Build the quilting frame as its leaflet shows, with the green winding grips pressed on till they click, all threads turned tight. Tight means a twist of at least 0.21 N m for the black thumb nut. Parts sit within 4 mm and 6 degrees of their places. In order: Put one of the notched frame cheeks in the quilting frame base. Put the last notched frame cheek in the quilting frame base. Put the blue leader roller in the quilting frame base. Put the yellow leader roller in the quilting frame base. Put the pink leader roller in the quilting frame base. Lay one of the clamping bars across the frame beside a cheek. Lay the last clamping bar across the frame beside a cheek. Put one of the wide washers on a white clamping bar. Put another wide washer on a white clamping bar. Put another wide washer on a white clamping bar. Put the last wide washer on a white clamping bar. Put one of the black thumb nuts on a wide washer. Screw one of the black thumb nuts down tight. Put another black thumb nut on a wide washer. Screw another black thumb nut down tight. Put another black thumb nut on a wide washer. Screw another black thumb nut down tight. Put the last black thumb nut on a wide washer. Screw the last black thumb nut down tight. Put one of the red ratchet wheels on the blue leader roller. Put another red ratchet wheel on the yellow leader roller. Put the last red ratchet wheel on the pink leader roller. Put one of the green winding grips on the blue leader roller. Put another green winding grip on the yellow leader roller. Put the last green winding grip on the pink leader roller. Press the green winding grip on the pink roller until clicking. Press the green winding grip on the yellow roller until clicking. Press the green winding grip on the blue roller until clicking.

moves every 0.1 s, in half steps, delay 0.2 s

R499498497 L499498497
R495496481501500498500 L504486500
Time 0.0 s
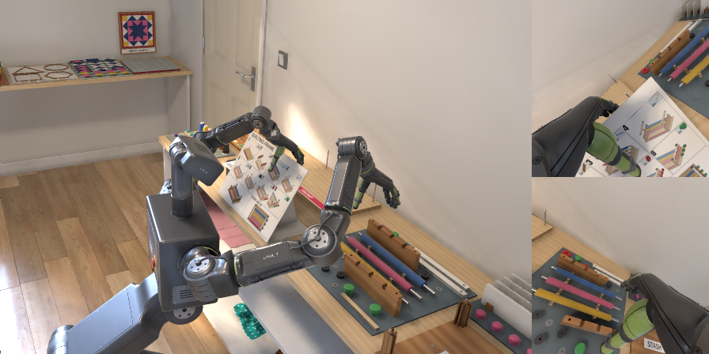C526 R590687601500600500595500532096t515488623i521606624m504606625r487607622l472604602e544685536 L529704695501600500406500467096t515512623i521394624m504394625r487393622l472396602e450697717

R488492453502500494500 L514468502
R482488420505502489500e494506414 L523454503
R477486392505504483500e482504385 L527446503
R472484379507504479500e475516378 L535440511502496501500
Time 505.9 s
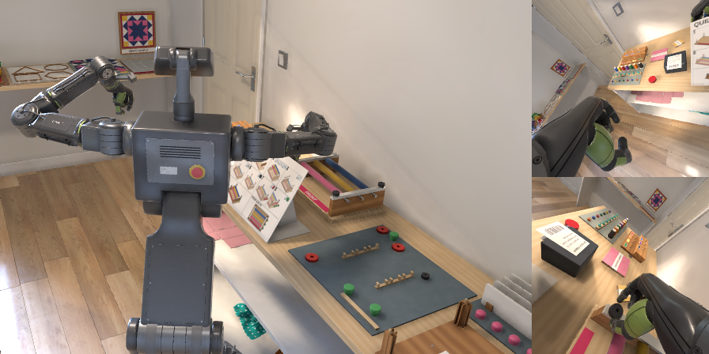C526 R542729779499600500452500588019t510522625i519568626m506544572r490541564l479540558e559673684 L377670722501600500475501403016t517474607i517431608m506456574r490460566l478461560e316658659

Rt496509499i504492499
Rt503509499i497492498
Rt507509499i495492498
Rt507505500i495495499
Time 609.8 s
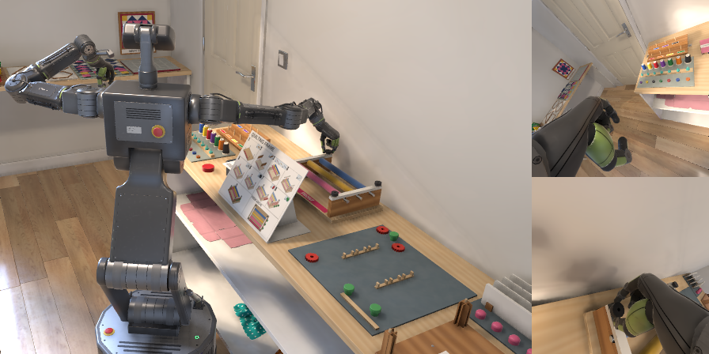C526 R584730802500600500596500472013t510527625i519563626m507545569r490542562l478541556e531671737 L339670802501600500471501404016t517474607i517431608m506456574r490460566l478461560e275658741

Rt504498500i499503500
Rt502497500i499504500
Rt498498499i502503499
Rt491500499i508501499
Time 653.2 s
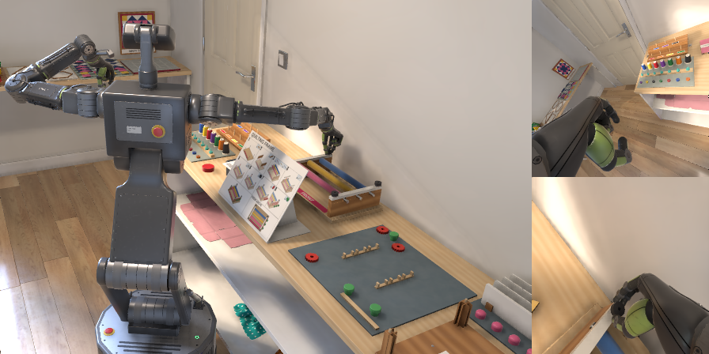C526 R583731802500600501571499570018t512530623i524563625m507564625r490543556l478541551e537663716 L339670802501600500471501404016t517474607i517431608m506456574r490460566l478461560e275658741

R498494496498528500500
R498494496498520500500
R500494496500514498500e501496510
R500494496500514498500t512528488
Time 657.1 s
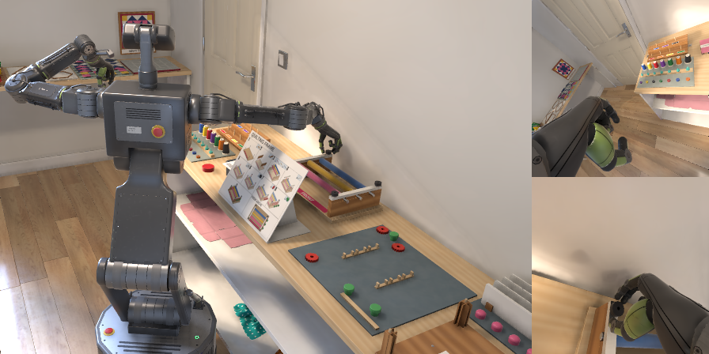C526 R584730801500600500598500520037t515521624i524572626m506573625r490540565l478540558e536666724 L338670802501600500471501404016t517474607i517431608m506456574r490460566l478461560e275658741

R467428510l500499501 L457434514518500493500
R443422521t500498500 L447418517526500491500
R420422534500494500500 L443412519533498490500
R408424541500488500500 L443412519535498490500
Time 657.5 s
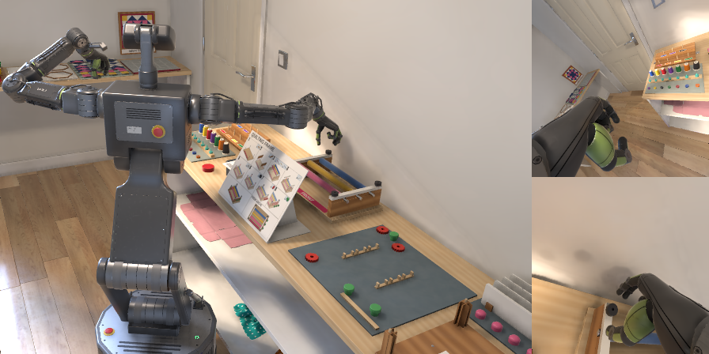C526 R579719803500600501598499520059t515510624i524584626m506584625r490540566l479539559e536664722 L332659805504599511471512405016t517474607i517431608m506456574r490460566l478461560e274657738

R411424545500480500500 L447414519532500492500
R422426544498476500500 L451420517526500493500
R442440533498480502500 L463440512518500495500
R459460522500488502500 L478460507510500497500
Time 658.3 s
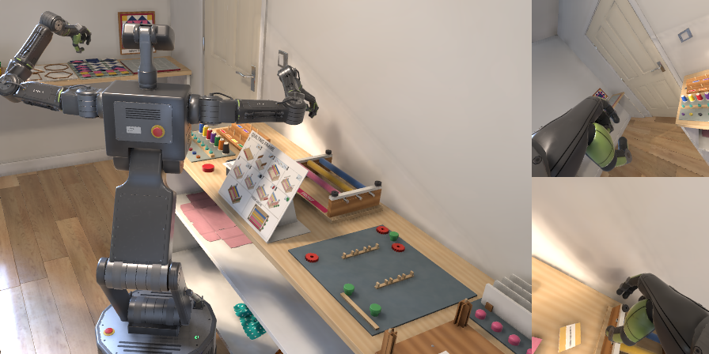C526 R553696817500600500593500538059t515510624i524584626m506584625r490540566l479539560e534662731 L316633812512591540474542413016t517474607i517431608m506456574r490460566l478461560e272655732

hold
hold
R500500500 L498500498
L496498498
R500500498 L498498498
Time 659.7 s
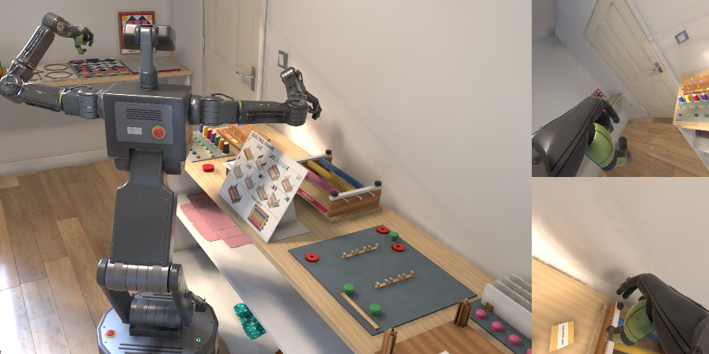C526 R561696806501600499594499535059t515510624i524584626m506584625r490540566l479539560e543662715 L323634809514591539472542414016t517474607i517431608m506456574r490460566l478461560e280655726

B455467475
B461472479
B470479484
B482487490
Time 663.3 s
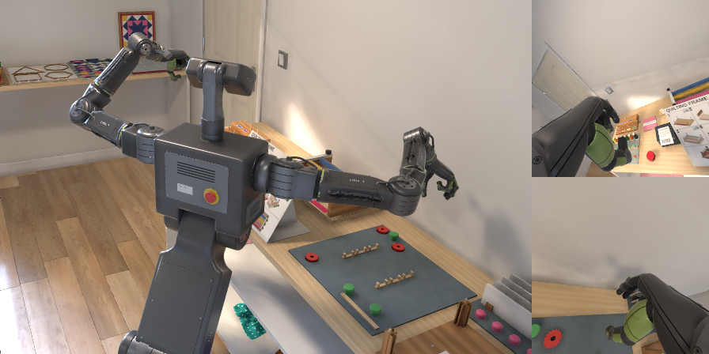C526 R651696639500600500600500499059t515510624i524584626m506584625r490540566l479539560e600662569 L431633728527591532442542430016t517474607i517431608m506456574r490460566l478461560e359655671

R499502496e500506500 L499504496e500506500
R499514496e500516500 L498514494e500516500
R499526496e501530502 L497526497e501530502
R499536498e501538502 L497536499e500538500
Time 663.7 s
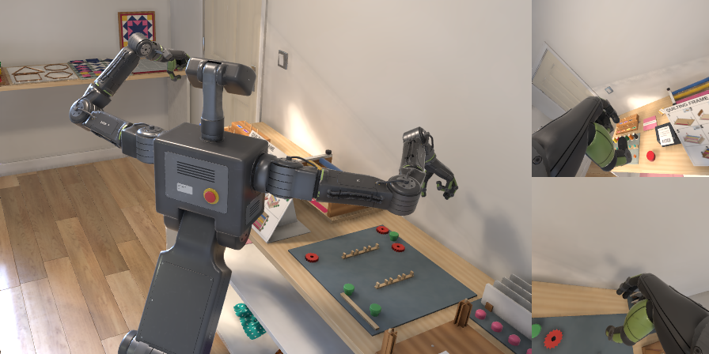C526 R651697640500600500600500499059t515510624i524584626m506584625r490540566l479539560e600664568 L431634728527591532442542430016t517474607i517431608m506456574r490460566l478461560e358656671

R497546499e500544500 L497546499e497542497
R498548501e500544500 L499548498e495544493
R499544498e500544500 L499546498e497544497
R499540498e500542500 L497542499e500544500
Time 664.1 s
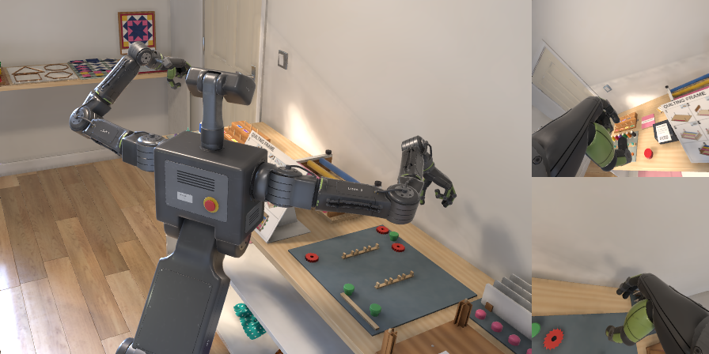C526 R651707640500600500600500499059t515510624i524584626m506584625r490540566l479539560e600673568 L430643728527591532442542430016t517474607i517431608m506456574r490460566l478461560e358665670

R499538498e500542500 L497540499e500542500
R497540499e500542500 L499540498e500542500
R497540499e500542500 L499540496e500542500
R499540498e500542500 L499542498e500544500
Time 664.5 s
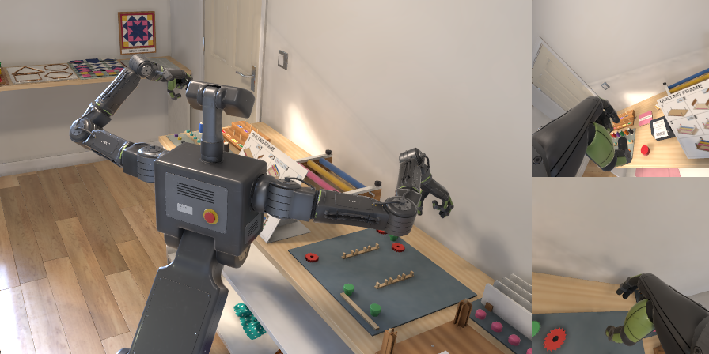C526 R651716640500600500600500499059t515510624i524584626m506584625r490540566l479539560e600682568 L430653728527591532442542430016t517474607i517431608m506456574r490460566l478461560e358674670

R499538498e500544500 L497540499e501544502
R499538498e500544500 L497540499e501544502
R497540499e500542500 L499540498e500542500
R497538499e500540500 L499538498e501542502
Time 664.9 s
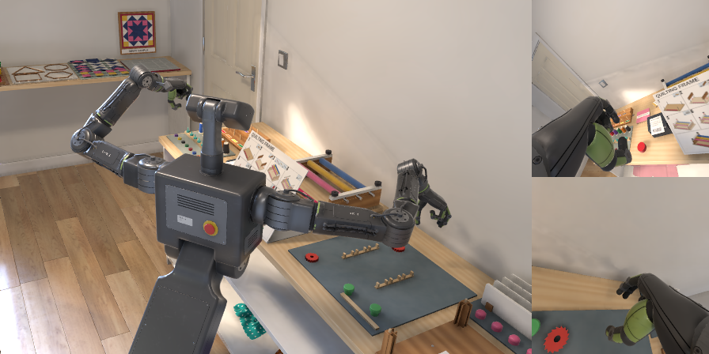C526 R651725640500600500600500499059t515510624i524584626m506584625r490540566l479539560e600692568 L430662728527591532442542430016t517474607i517431608m506456574r490460566l478461560e358684670

R499536498e500540500 L497536499e501540502
R500536500e500538500 L497538499e500538500
R500536500e501538502 L499536498e500538500
R500532500e501538502 L499532498e504538505
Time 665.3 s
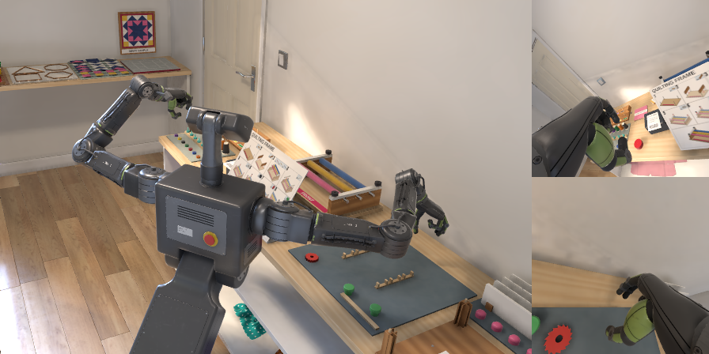C526 R651734639500600500600500499059t515510624i524584626m506584625r490540566l479539560e600700568 L430671728527591532442542430016t517474607i517431608m506456574r490460566l478461560e358693670

R499526498e501538502 L499524498e508538510
R497514499e500524500 L498514501e505524507
hold
hold
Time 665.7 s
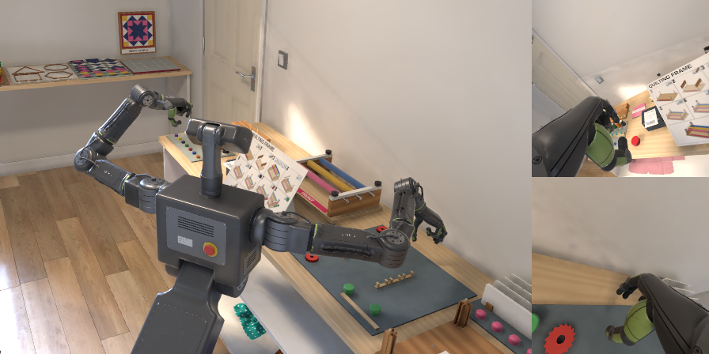C526 R651741639500600500600500499059t515510624i524584626m506584625r490540566l479539560e600708568 L430678728527591532442542430016t517474607i517431608m506456574r490460566l478461560e359700671

L499500498
hold
L499500498
R493502505
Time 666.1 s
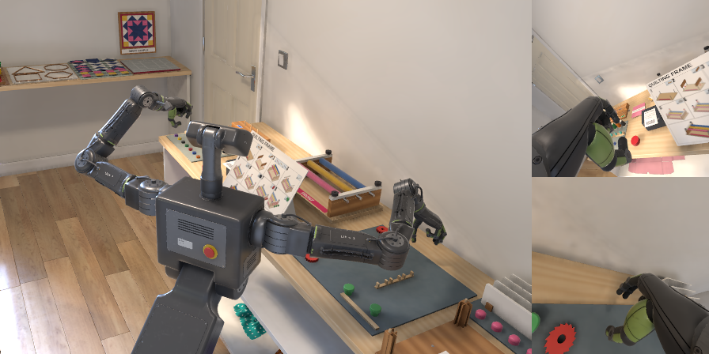C526 R651741640500600500600500499059t515510624i524584626m506584625r490540566l479539560e600707568 L430678728527591532442542430016t517474607i517431608m506456574r490460566l478461560e359700671

R475510520
R452520538
R430526555500502500500
R427528558
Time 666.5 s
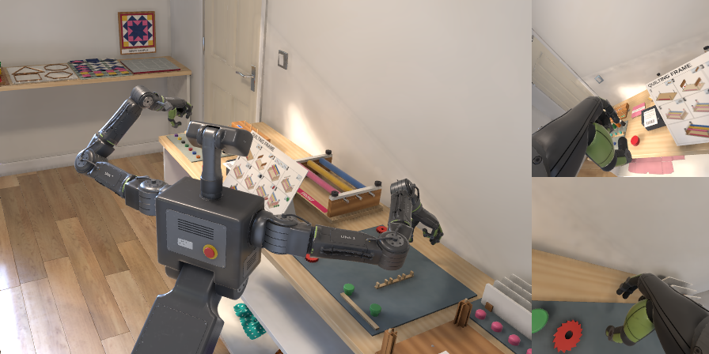C526 R646743644500600500600500499059t515510624i524584626m506584625r490540566l479539560e600709571 L430678728527591532442542430016t517474607i517431608m506456574r490460566l478461560e359700671

R447534542
R470532523
R488518509
hold
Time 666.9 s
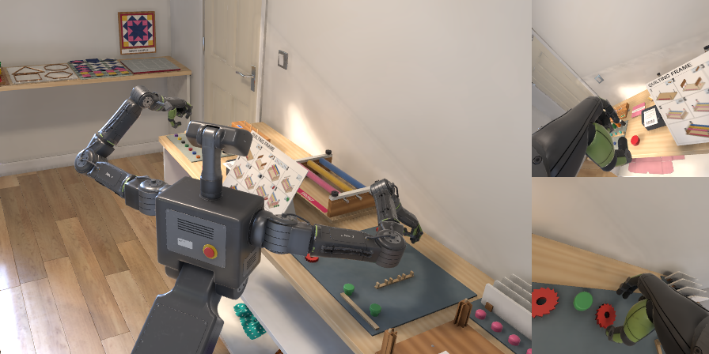C526 R634751653500600500600500498059t515510624i524584626m506584625r490540566l479539560e600712578 L430678728527591532442542430016t517474607i517431608m506456574r490460566l478461560e359700671

hold
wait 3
R501496497
hold
hold
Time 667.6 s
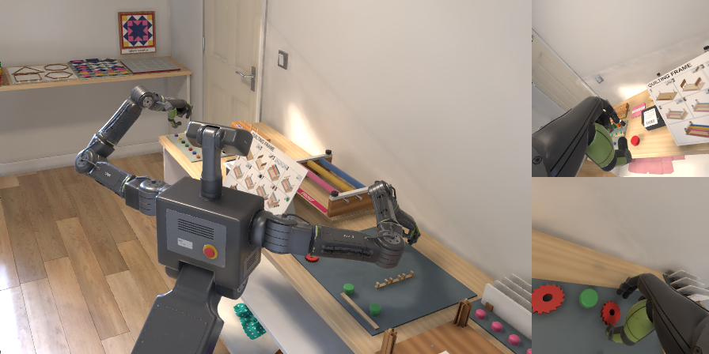C526 R634751654500600500600500498059t515510624i524584626m506584625r490540566l479539560e600712578 L430678728527591532442542430016t517474607i517431608m506456574r490460566l478461560e359700671

hold
R500500500
R500504500500502500500
R499508498
R497510499
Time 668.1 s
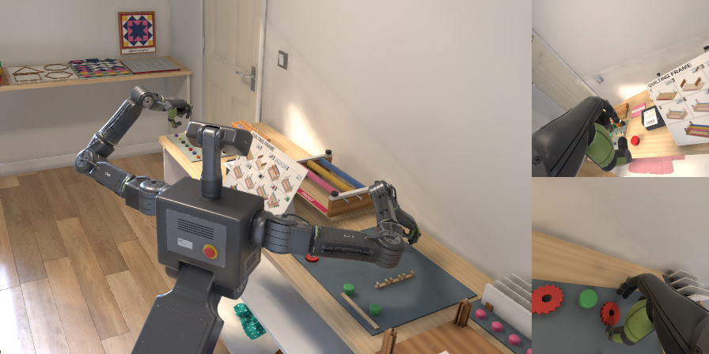C526 R634751654500600500600500497059t515510624i524584626m506584625r490540566l479539560e600713578 L430678728527591532442542430016t517474607i517431608m506456574r490460566l478461560e359700671

R497508499
R499508498
R499510498
R499510498
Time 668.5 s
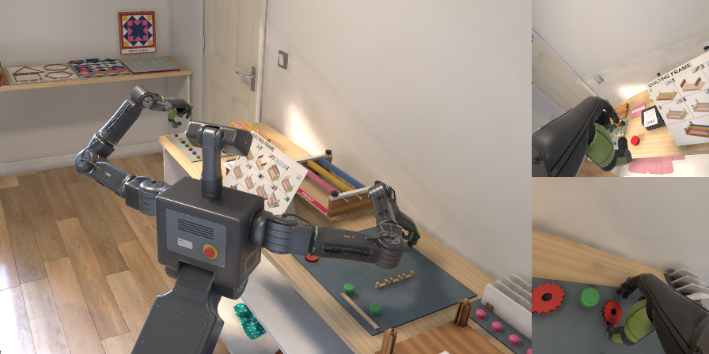C526 R634753653500600500600500497059t515510624i524584626m506584625r490540566l479539560e600713578 L430678728527591532442542430016t517474607i517431608m506456574r490460566l478461560e359700671

R499508498
R499506498
R499506498
R499508498
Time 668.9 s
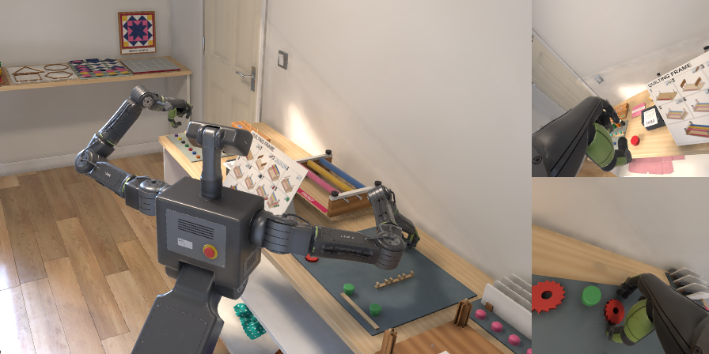C526 R634756653500600500600500497059t515510624i524584626m506584625r490540566l479539560e600714578 L430678728527591532442542430016t517474607i517431608m506456574r490460566l478461560e359700671

R500508500
R500506500
R499498498
hold
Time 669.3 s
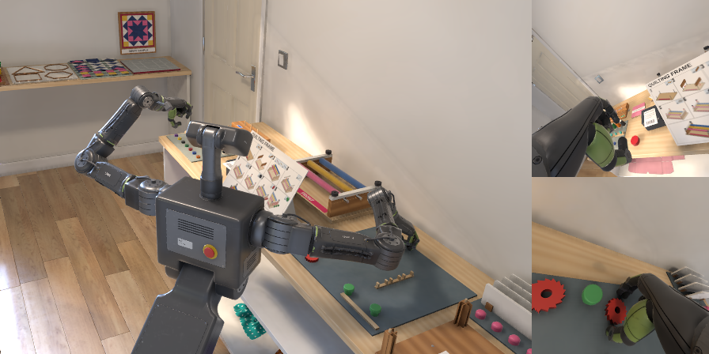C526 R634757653500600500600500497059t515510624i523583626m506584625r490540566l479539560e600714577 L430678728527591532442542430016t517474607i517431608m506456574r490460566l478461560e359700671

R500498500
hold
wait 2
Rt500505500i500497500m500497500
Rt500506500i500495500m500495500
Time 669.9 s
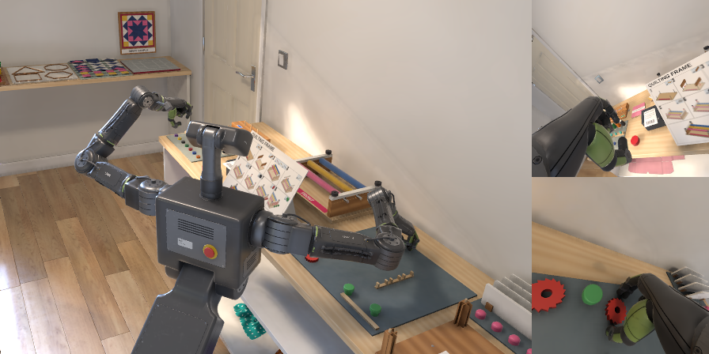C526 R634757653500600500600500497059t515510624i524584626m506584625r490540566l479539560e600714577 L430678728527591532442542430016t517474607i517431608m506456574r490460566l478461560e359700671

Rt500506500m500495500
Rt500505500i500495500m500495500
Ri500495500m500495500
Rt500503500i500495500m500495500
Rt500503500i500494500m500495500
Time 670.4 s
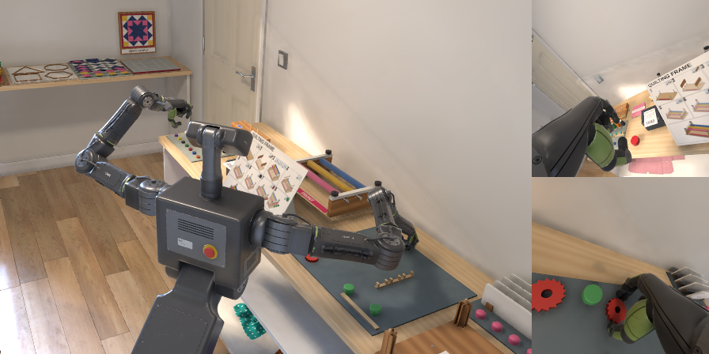C526 R634757653500600500600500497048t515516624i524579626m506579625r490540566l479539560e600714577 L430678728527591532442542430016t517474607i517431608m506456574r490460566l478461560e359700671

Rt500499500i500494500m501500500
Ri500494500m500501500
Rt500506499i500497499m500497499r500500499
Rt501515498i499494498m499493498r500500497l501501498
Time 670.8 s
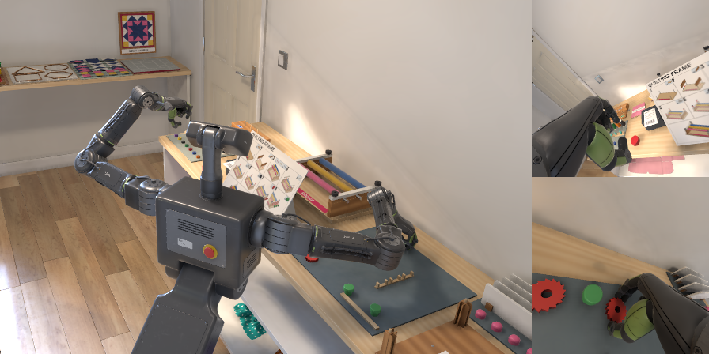C526 R634757653500600500600500497044t515516624i524574626m507575625r490540566l479539560e600714577 L430678728527591532442542430016t517474607i517431608m506456574r490460566l478461560e359700671

Rt502523496i499491498m499490498
Rt502521496m500491498r500500497l501501497
Ri499489498m500490498r500500497
Rm500490497r500500497l500500498
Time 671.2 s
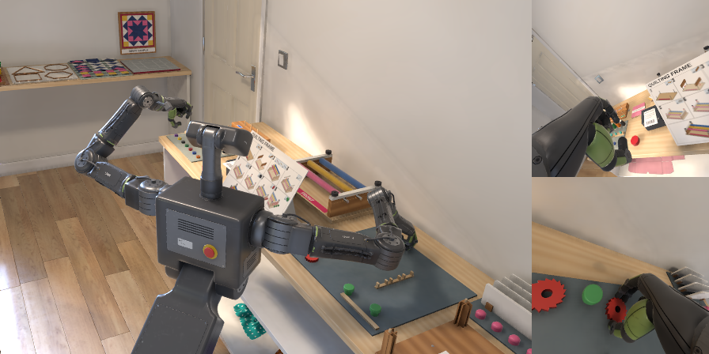C526 R634757653500600500600500497040t515519624i524574625m506573625r490540563l479540557e600714577 L430678728527591532442542430016t517474607i517431608m506456574r490460566l478461560e359700671

Rr500500497l500500498
hold
Rr500500497l500501498
R499480498
R499456498501500502500t501520496r500501497l500501498
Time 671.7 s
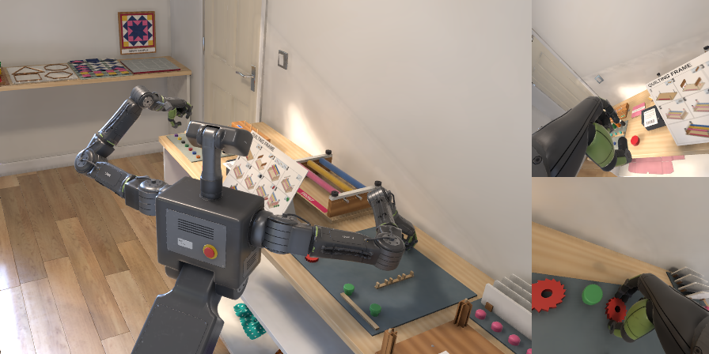C526 R634757653500600500600500497039t515519624i524573625m506573625r490540560l479540554e600714577 L430678728527591532442542430016t517474607i517431608m506456574r490460566l478461560e359700671

R492436495507502508500
R484428491519506517500l500501498
R466428487532510529500r499501499
R447428487541514538500
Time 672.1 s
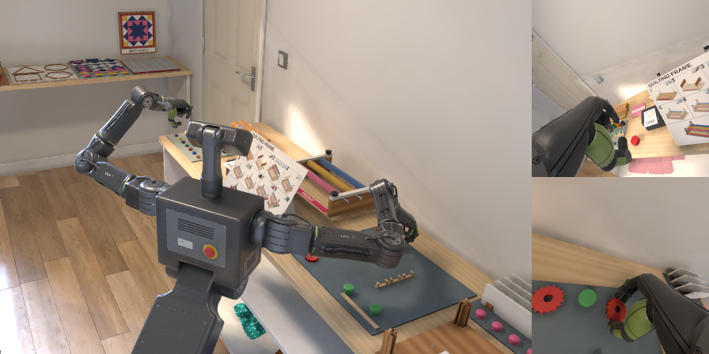C526 R633747653496600504600504496039t515519624i524573625m506573625r490541557l478541552e600712577 L430678728527591532442542430016t517474607i517431608m506456574r490460566l478461560e359700671

R442438500548516544500
R447452519549516548500r500502499
R463472545550516550500
R478490569552516549500
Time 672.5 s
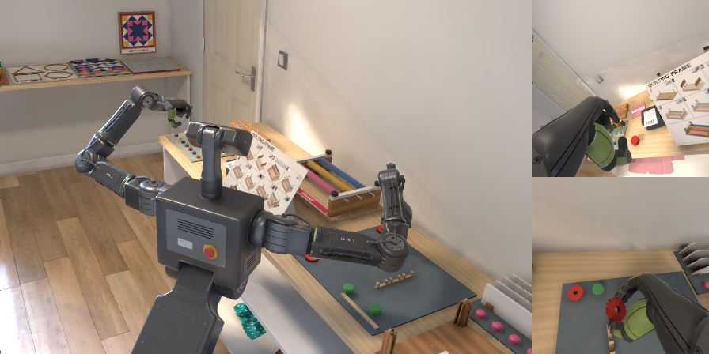C526 R620732654467585541592539492039t515519624i524573625m506573625r490542556l478542551e600708566 L430678728527591532442542430016t517474607i517431608m506456574r490460566l478461560e359700671

R494508589551516547500e500518513
R508520604548516544500e502526535
R517530613545514541500
R524536615539514537500
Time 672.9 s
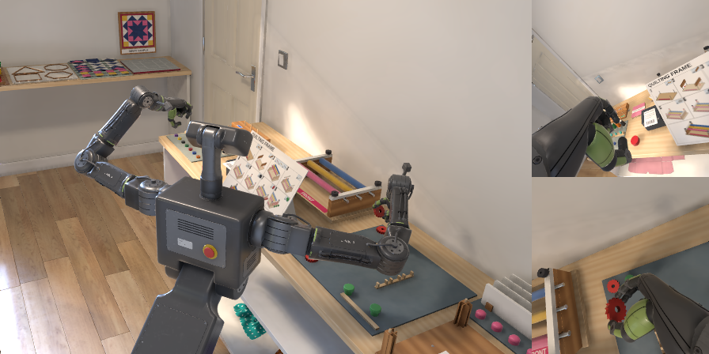C526 R617731674450549571572569503039t515519624i524573625m506573625r490543556l478542551e600712569 L430678728527591532442542430016t517474607i517431608m506456574r490460566l478461560e359700671

R528538613536514534500
R527540611534512530500
R517534589528510526500
R506524564522508520500
